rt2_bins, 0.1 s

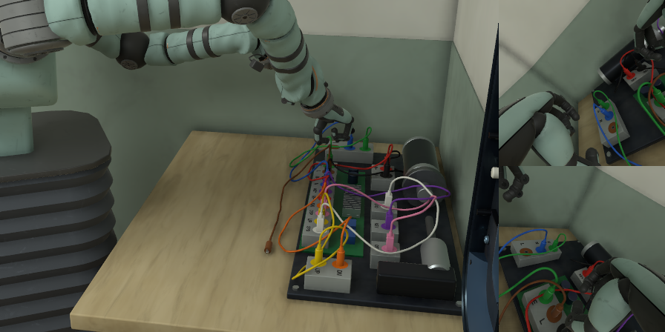R 611 -112 947, 3 26 -97, 100 -6 1, 6, tips 15 26 89, 16 53 91, 5 37 58. L 625 50 983, 17 -8 -98, -95 25 -19, 29, tips 13 -11 91, 13 -68 91, 5 -36 62. Base. Camera -18 -1310 1484, 32 86 -40, 94 -35 1

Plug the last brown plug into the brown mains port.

0 122 121 136 121 129 125 224 128 128 128 128 128 128 128 128 128 128 128 128 128 128 128 163 128 128 128 128 128 128 128 128 128 128 128 128
